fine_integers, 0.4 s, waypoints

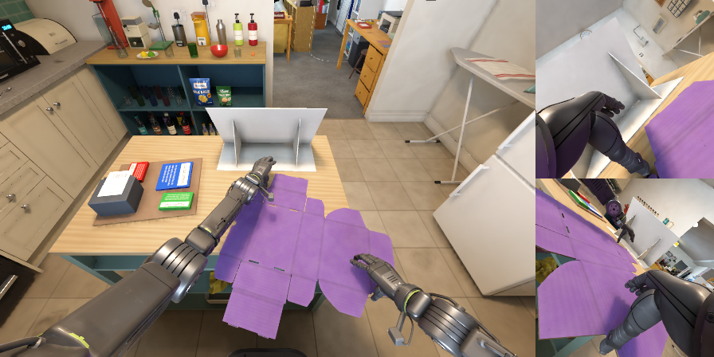R 325 -263 884, 26 11 -96, 89 37 28, 81, tips 13 -11 103, 18 89 104, 3 90 105, -11 90 102, -24 88 86. L 711 -8 900, 53 -21 -82, -76 31 -58, 81, tips 12 10 103, 18 -89 104, 3 -90 105, -11 -90 102, -24 -88 86. Base. Head 0 47. Camera 132 -2 1492, 68 0 -73, 0 -100 0
32493,-26272,88381,16471,24605,3551,8060,1260,-1071,10314,1775,8906,10425,332,8966,10526,-1054,8997,10216,-2367,8788,8574,71093,-824,89988,-15148,22472,-7106,8060,1245,1042,10290,1773,-8907,10424,334,-8957,10524,-1053,-9007,10212,-2365,-8791,8572,0,0,0,9,8191

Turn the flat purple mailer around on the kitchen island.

37684,-28517,88139,16475,24618,3563,7925,1286,-1098,10356,1776,8898,10428,330,8961,10529,-1056,8989,10218,-2368,8783,8577,69699,2492,89499,-15165,22444,-7095,8060,1242,1023,10330,1773,-8906,10425,333,-8956,10524,-1054,-9010,10210,-2367,-8789,8573,1,-11,-2,4,8190
